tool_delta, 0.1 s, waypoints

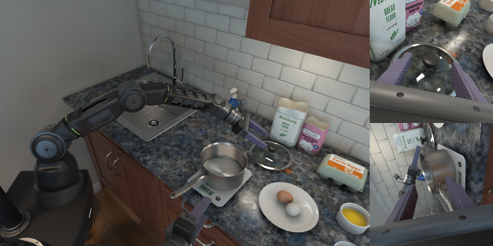R 49 625 404, 49 28 83, -14 96 -24, 52. L 323 688 778, 81 53 -24, -28 0 -96, 70. Camera 1687, -1 61 79, 100 1 0

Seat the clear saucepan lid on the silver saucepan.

R501500501500500500500 L502502531498506502490
